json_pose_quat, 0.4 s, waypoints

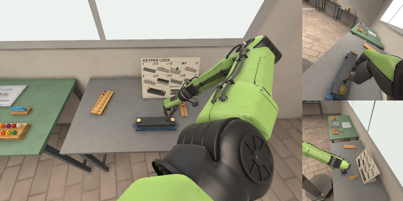R 312 -418 130, -7 12 -99, 73 68 3, 0, tips 15 37 124, 16 55 126, 6 44 63, -10 42 56. Base. Head -46 52. Camera 103 -54 778, 43 -45 -78, -72 -70 0
{"arm": {"position": [0.312, -0.418, 0.130], "rotation": [0.058, -0.398, -0.915, -0.040], "gripper": 0.000, "thumb": [0.015, 0.037, 0.124], "index": [0.016, 0.055, 0.126], "middle": [0.006, 0.044, 0.063], "ring": [-0.010, 0.042, 0.056]}, "base": [0.000, 0.000, 0.000], "head": [-0.799, 0.900]}

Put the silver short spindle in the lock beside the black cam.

{"arm": {"position": [0.312, -0.419, 0.124], "gripper": 0.001, "thumb": [0.016, 0.049, 0.120], "index": [0.018, 0.044, 0.121], "ring": [-0.010, 0.043, 0.055]}}
